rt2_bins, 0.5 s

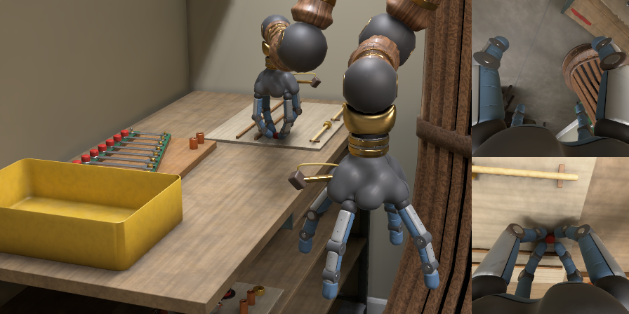R 111 -581 30, 0 0 -100, 100 1 0, 29, tips 0 -24 179, 25 0 179, 0 24 178, -24 0 179. L 477 328 105, 0 0 -100, 44 -90 0, 195, tips 0 110 179, 110 0 179, 0 -110 179, -110 0 179. Base. Camera 1157 1236 653, -43 -85 -32, -89 46 -2

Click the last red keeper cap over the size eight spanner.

0 128 128 126 128 128 128 232 128 133 129 121 128 128 128 123 129 135 128 128 128 128 128 128 128 128 0 128 128 128 128 128 128 128 128 128 128 128 128 128 128 128
